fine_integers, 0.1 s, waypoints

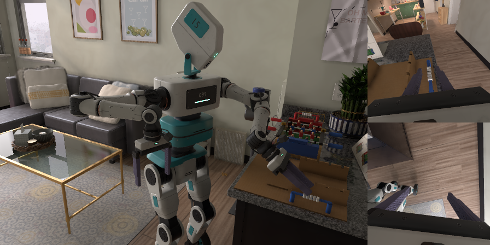R 287 -389 78, 0 0 -100, 0 -100 0, 128. L 719 12 84, 77 28 -57, 34 -94 0, 45. Base. Camera 1098 -936 655, -71 62 -34, 65 76 2
28720,-38922,7790,31416,3,-1,12800,71874,1201,8379,-26070,-4587,-13656,4450,0,0,0

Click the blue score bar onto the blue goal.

28785,-38891,7775,31415,2,-1,12800,72618,1544,6840,-26071,-4581,-13653,4450,0,0,4
